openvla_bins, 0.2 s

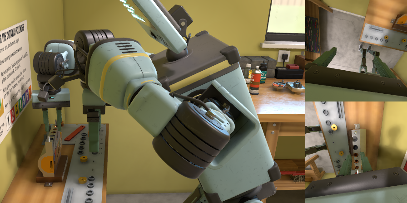R -319 81 1066, -4 94 34, -96 6 -27, 26. L -134 78 777, -5 94 34, -11 -34 93, 110. Base. Camera 608, 4 -94 -34

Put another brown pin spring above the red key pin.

131 113 129 128 128 128 61 128 128 128 128 128 128 255 128 128 128
